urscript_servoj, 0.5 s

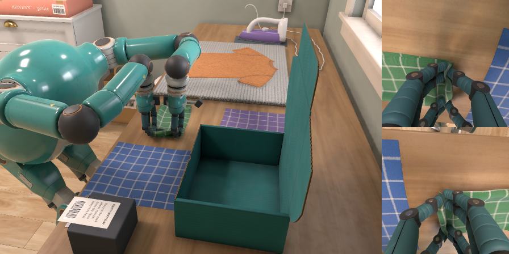R joints 128 43 -68 112 98 -92 -10, 422 30 779, 1 8 -100, -31 95 7, 0, tips 0 -11 147, 12 3 147, -12 4 148. L joints 128 51 -72 98 -79 98 3, 508 57 780, -6 4 -100, 29 -95 -6, 0, tips 0 11 147, 12 -4 148, -12 -7 148. Torso joints 231. Base. Camera 954 -783 1382, -36 77 -53, 91 42 0
servoj([2.2323, 0.7475, -1.1907, 1.9549, 1.7035, -1.6049, -0.1676]) # right
rq_move(255) # right
set_thumb([0.000, -0.011, 0.147]) # right
set_index([0.012, 0.003, 0.147]) # right
set_middle([-0.012, 0.004, 0.148]) # right
servoj([2.2322, 0.8884, -1.2625, 1.7025, -1.3742, 1.7134, 0.0584]) # left
rq_move(255) # left
set_thumb([0.000, 0.011, 0.147]) # left
set_index([0.012, -0.004, 0.148]) # left
set_middle([-0.012, -0.007, 0.148]) # left
set_torso([0.231])
set_base([0.000, 0.000, 0.0000])

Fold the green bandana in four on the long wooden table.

servoj([2.2283, 0.7448, -1.1933, 1.9544, 1.7010, -1.6006, -0.1678]) # right
set_thumb([0.000, 0.021, 0.126]) # right
set_index([0.012, -0.023, 0.132]) # right
set_middle([-0.012, -0.023, 0.132]) # right
servoj([2.2261, 0.8889, -1.2669, 1.7019, -1.3746, 1.7138, 0.0545]) # left
set_thumb([0.000, -0.023, 0.125]) # left
set_index([0.012, 0.023, 0.132]) # left
set_middle([-0.012, 0.019, 0.133]) # left
set_base([0.000, 0.000, 0.0002])
